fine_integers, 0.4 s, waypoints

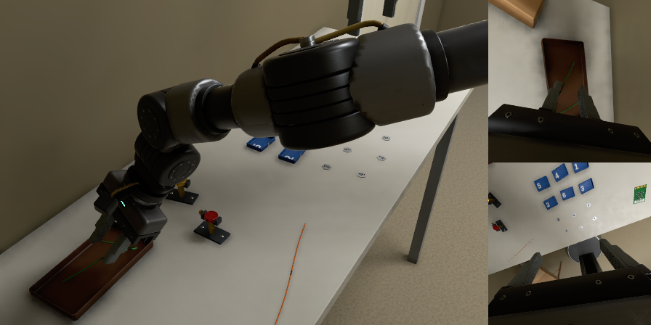R 506 100 315, 0 0 -100, 0 -100 0, 110. L 634 634 56, 36 42 -83, 93 -14 34, 33. Camera 61 931 661, 54 -60 -59, -74 -67 0
50633,10038,31545,31410,6,-18,11000,63358,63447,5606,-21491,-20205,-8878,3298

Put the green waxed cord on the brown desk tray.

50596,10020,31567,31414,8,-2,11000,61800,61741,11856,-21522,-20223,-8866,9458
